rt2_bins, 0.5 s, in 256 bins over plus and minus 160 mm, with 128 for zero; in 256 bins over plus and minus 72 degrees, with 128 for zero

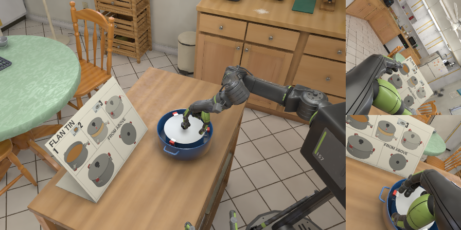R 485 -286 215, 23 11 -97, 63 -77 6, 41, tips 15 18 124, 24 75 125, 6 75 125, -10 41 66, -22 39 60. L 596 117 311, -3 -100 9, -100 4 6, 96, tips 15 12 123, 21 -106 124, 4 -106 125, -13 -107 122, -28 -104 102. Base. Camera 799 441 1031, -22 -69 -69, -95 30 0

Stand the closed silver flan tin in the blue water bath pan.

1 128 128 128 128 128 128 145 128 128 128 128 128 128 128 128 128 128 128 128 128 128 128 128 128 128 128 128 128 0 128 128 128 128 128 128 128 128 128 128 128 128 128 128 128 128 128 128
